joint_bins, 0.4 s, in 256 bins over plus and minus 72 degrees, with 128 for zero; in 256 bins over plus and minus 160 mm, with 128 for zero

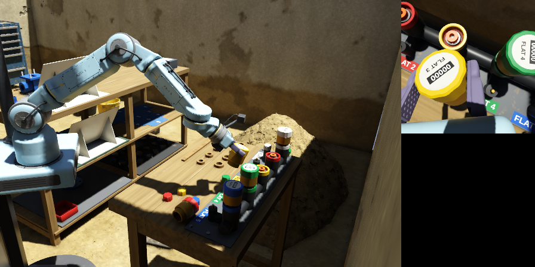R joints 9 52 -26 85 -63 -23 -105, 741 -291 167, 74 -25 -63, -21 -97 14, 56. Torso joints 583. Base. Camera 341 -1201 674, 25 88 -41, 97 -26 3

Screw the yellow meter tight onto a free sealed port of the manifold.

130 140 124 117 182 102 106 165 128 128 128 128
